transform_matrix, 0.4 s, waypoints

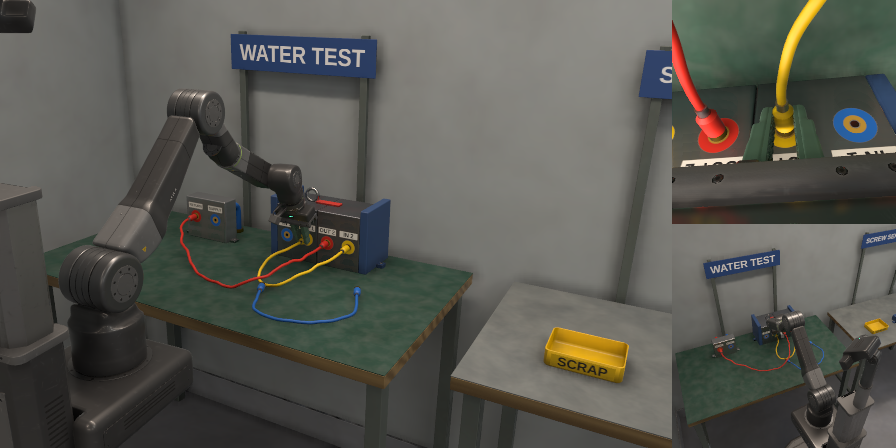R 765 -88 82, 40 -3 -92, 8 100 0, 17. Base. Camera -796 -866 712, 87 37 -32, 40 -92 2
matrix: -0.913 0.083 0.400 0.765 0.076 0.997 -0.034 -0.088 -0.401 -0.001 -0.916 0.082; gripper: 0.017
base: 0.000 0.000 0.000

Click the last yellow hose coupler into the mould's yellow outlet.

matrix: -0.901 0.082 0.425 0.761 0.073 0.997 -0.037 -0.087 -0.427 -0.003 -0.904 0.081; gripper: 0.000
base: 0.002 0.000 0.000
